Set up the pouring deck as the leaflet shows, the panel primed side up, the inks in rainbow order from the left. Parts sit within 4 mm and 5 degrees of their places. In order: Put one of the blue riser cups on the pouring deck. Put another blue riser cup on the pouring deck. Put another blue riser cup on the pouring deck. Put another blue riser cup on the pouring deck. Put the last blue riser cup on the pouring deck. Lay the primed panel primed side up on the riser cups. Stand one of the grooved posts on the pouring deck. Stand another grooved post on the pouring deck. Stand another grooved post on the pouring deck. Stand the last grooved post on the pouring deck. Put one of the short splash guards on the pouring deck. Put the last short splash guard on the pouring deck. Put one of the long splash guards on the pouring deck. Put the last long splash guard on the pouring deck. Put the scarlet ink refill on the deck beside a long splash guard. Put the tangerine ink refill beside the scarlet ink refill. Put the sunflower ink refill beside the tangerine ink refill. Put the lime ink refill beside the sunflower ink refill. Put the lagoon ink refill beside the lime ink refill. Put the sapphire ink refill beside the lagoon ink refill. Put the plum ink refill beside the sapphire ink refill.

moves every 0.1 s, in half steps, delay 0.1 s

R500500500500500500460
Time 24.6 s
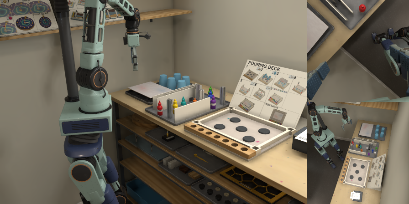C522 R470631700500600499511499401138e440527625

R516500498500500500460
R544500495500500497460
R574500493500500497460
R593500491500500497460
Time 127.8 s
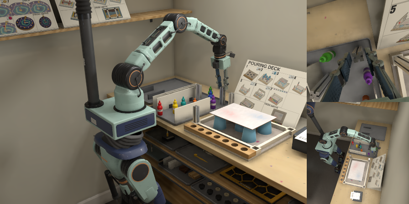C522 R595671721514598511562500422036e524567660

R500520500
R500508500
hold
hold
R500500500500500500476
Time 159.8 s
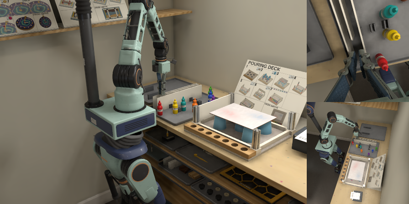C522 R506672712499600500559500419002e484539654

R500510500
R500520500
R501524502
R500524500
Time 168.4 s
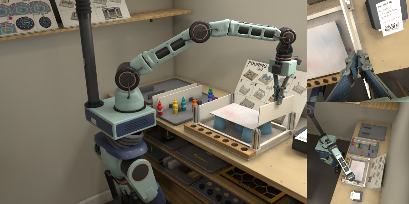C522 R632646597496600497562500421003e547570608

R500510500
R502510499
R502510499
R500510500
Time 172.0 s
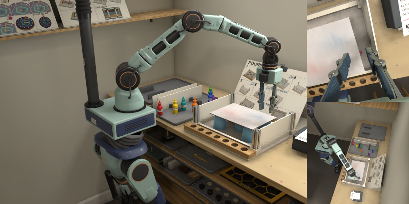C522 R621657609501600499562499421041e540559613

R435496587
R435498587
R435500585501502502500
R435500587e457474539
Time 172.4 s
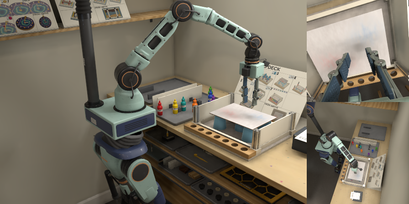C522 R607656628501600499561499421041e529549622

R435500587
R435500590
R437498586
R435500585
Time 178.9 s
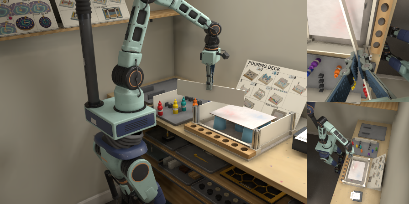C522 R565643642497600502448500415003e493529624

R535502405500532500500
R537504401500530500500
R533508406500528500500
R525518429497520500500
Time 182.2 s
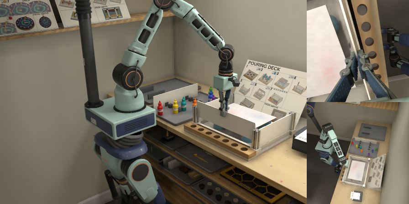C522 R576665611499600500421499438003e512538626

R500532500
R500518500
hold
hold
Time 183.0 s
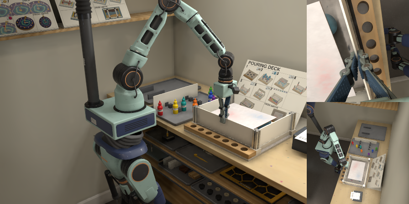C522 R576672611499600500421499438004e516540627

hold
hold
hold
R500496500
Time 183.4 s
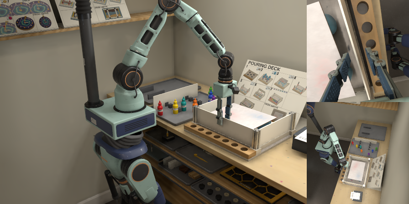C522 R576672610499600500421499438041e516540627

R501472502
R498446507500498500500
R484440536498490501500
R474450569497482500500
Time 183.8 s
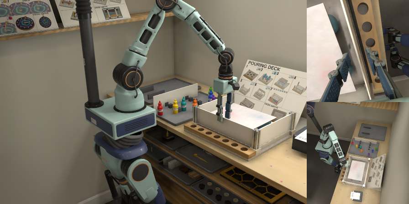C522 R576666611499600500422499438041e512538626

R464466593496476498500
R461482598498472497500
R460492601499466498500
R462496600499464498500
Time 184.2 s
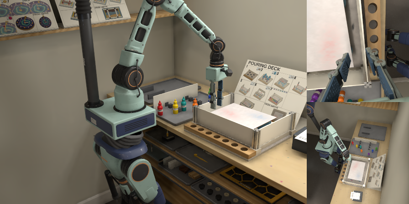C522 R569658629502600498434499425041e499532629

R461500598499464498500
R461500596499464498500
R464500593499464496500
R466500592499464496500
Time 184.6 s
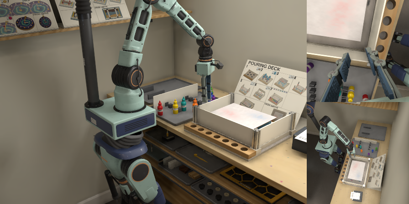C522 R560658650504600496456499410041e493531632

R465500588500462497500
R468500585500464497500
R467500586502464496500
R465500588502464496500
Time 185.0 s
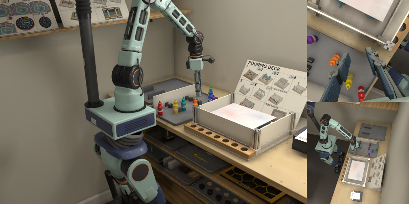C522 R553658670508600497483499402041e490532636

R465500588500464497500
R465500585500464497500
R465500590502462496500
R465500590502464496500
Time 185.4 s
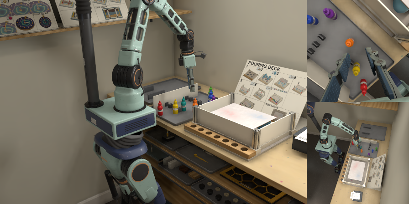C522 R545658689511599500511499401041e488533641

R463500594502464496500
R462502600502464496500
R460506601505466496500e492522543
R458514602505466496500
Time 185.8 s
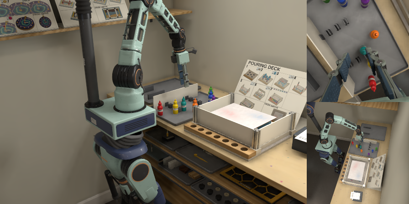C522 R537658709514599504537499407041e486537649

R461526598503470498500
R466536589503476498500
R478546558503484498500
R490548527
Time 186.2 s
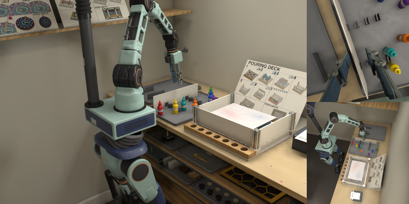C522 R529663731514599509557499418041e486544661

R498530507503498500500
hold
hold
hold
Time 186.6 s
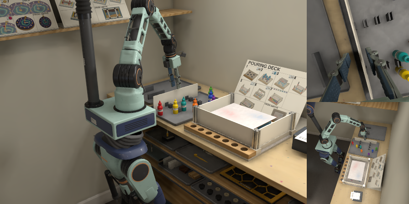C522 R528670734514598510560500420041e486547665

R504520499500500500477
R508540497500502500500
R506548498
R503542500
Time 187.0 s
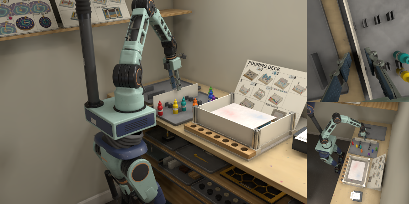C522 R528674734514598510559500420032e487549666

R500526500
hold
hold
R500500500
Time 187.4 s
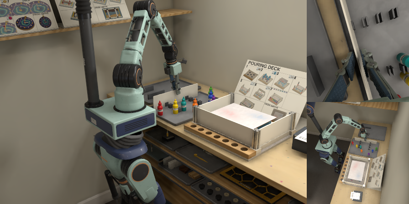C522 R529680734514598510559500419018e488552669

R500500500500500500482
hold
hold
hold
hold
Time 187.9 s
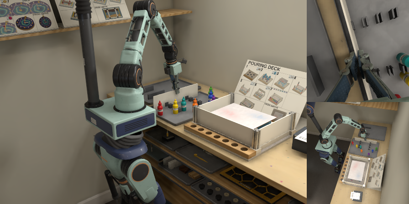C522 R529680734514598510559500419004e488552669

hold
R500496500
R500474500
R502444499
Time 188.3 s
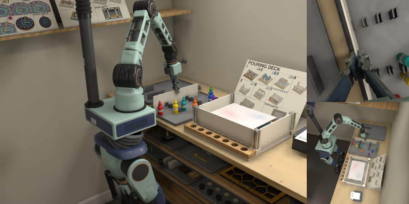C522 R529680734514598510559500419003e488552669

R504416495500502500500
R510402490498506501500
R526400481498510501500
R542408469500514500500
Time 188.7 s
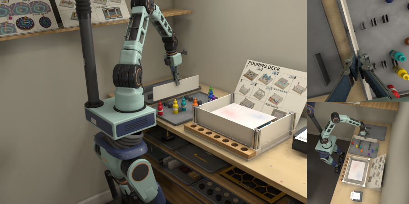C522 R530663733514598510557500418003e486545661

R555426457500520500500
R567442446498526501500
R575462440498530501500
R580476436500532500500
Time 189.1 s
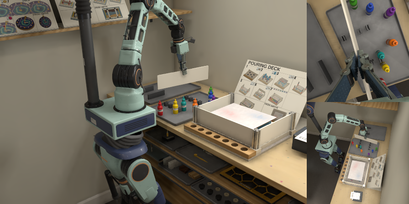C522 R541646724515599508545500411003e487539652

R581488435500534500500
R580494434498536501500
R577500439498536501500
R575500443499536498500
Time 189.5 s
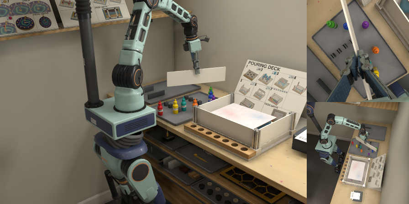C522 R559643710515599503520500402003e492538649

R573500441499536498500
R573500441500536500500
R572500442500536500500
R569500442500536500500
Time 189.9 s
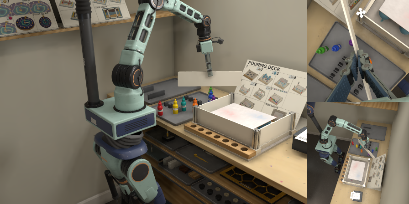C522 R575643697516599499493500400003e498541649

R569500445500536500500
R570500444500536500500
R573500441500536497500
R575500437500536497500
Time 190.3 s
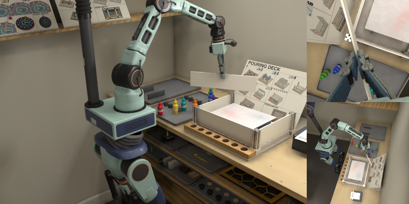C522 R590643684514599495466500406003e506545650

R577500436500536500500
R580500436500536500500
R583502434500534500500
R585502433502532499500
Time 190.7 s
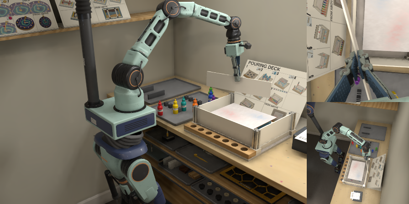C522 R607643671512599491441500419003e518552650

R585504433502530499500
R577508436502526499500
R559518452499518498500
R536524471499510498500
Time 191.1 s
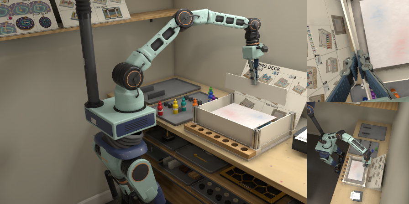C522 R625644656509599489424500435003e533564645

R515518489
R503506498
hold
hold
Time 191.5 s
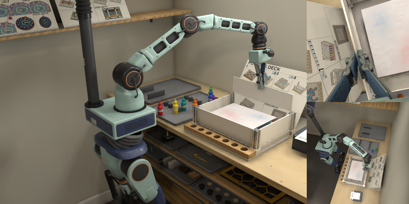C522 R630648652509599488421500438003e537569644

hold
hold
R500500497
R500506497
R499510498
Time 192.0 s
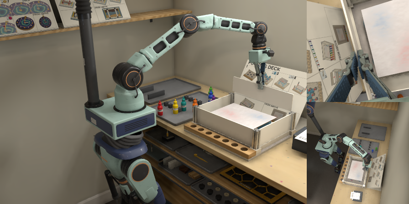C522 R630648652509599488421500438003e537569644

R498510501
R498508501
R499508498
R500510500
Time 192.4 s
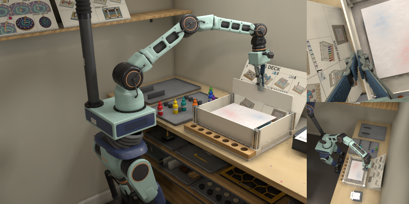C522 R629650652509599488422500438003e537569644

R500512500501502502500
R500512500
R502510499
R500506500
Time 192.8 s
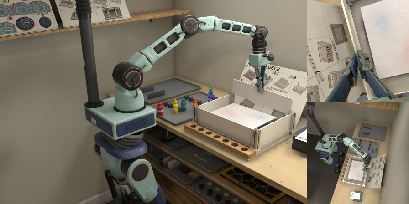C522 R629652652508599490421500439003e538570644

hold
hold
hold
R502498499
R500492500496500498500
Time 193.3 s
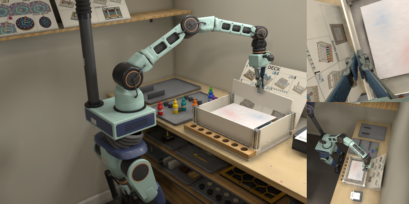C522 R629652652508599490421500439003e538570644

R501488502
R500488503
R500488500
R500488500497500500500
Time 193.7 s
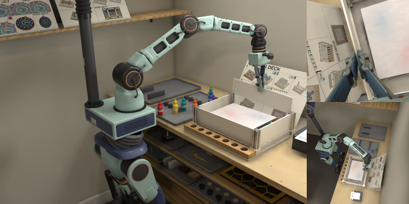C522 R630650652509599488421500439003e538570644

R501486502
R501488502
R502496499
R502504499
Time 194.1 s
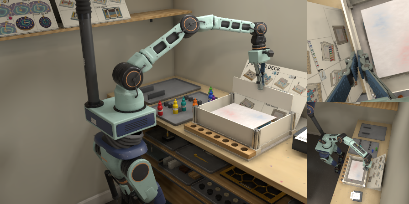C522 R630648652509599487421499439003e537570644

R500510500
R500512500
R500510500
R500510500
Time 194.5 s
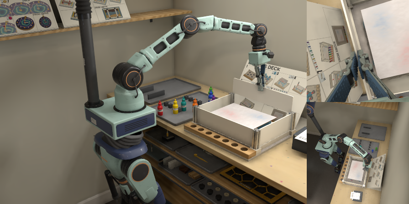C522 R630650652509599487421499439003e538570645

R498512501
R498512501
R500510500
R500506500
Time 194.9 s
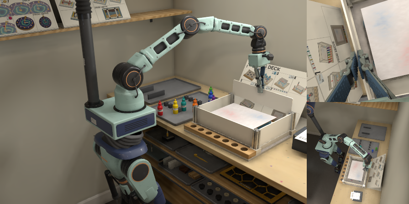C522 R630653652509599487421499439003e538571645

hold
R500500500
hold
hold
R500514500499500498500
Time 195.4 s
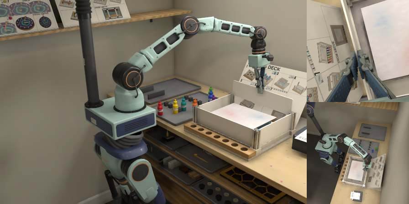C522 R630653652509599487421499439003e538571645

R498532501496500498500
R497542502495500496500
R498544501
R500544500
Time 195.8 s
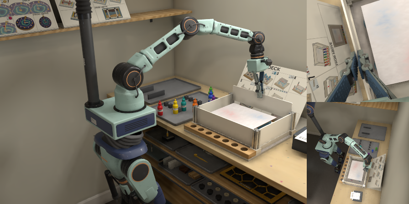C522 R630660653511598484421499438003e537572647

R500546500
R500542500
R500536500e503516510
R500522500
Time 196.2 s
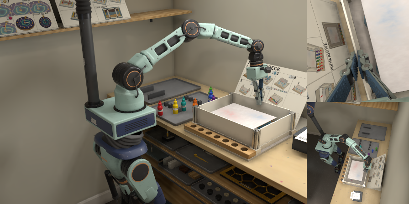C522 R630670652511598484421499438003e538575648

hold
hold
hold
R500500500500500500526
hold
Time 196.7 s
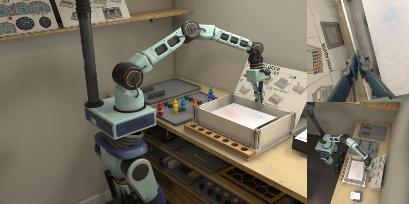C522 R630672652511598484421499438003e539577650

hold
hold
hold
hold
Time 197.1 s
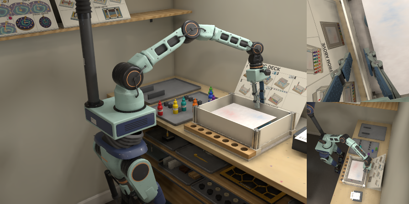C522 R630672652511598484421499438032e539577650

R500490500
R500464500
R485442503500496500500
R451440514501490502500
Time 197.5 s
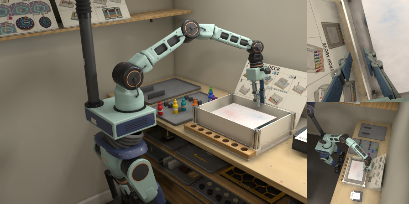C522 R630669652511598484421499438032e538575649

R419454525501484502500
R401470531501478502500
R395486530502474503500
R392494532504470505500
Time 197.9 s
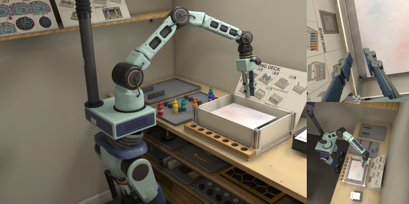C522 R614658657513598487429500430032e525558651

R394496531502470506500
R392498532502468506500
R395500532502466506500
R395500532502466506500
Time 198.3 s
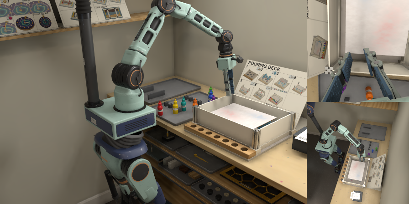C522 R591657664513599492447500415032e509544647

R395500530500466507500
R395500530502464509500
R395500530502464509500
R392500532500464507500
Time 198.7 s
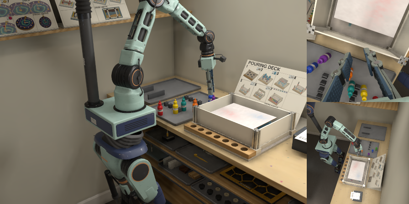C522 R568657671510599497472500404032e497536642

R390502533500464507500
R396500531500466507500
R396500531500466507500
R394502531500466507500
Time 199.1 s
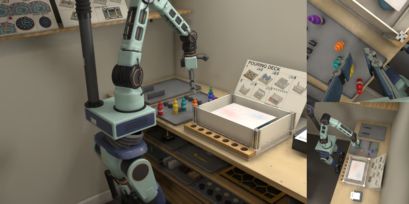C522 R544657678507600500499500400032e487531636

R392504532499468506500
R394508531499470506500
R397516528499474506500
R401530528499478506500
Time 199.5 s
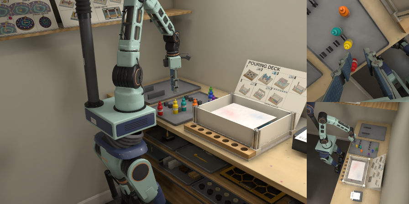C522 R521658684503600500524500403032e480528632

R415542525499482506500
R449548515500490503500
R478544507500494503500
R494524502
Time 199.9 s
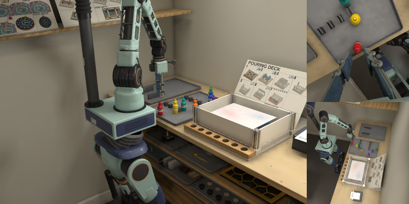C522 R503667689501600500537499407032e478530638

hold
hold
hold
R503518500
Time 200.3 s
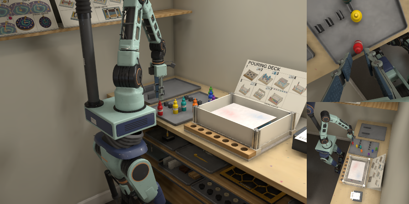C522 R502670689500600500538500407032e479531640

R503538498
R503546498
R502538499
R500524500
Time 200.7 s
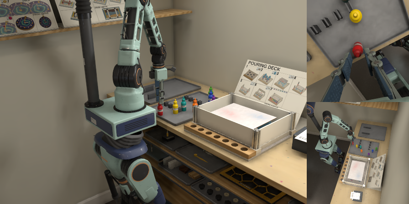C522 R503676689500600500538500407032e481533645

hold
hold
hold
R500500500500500500477
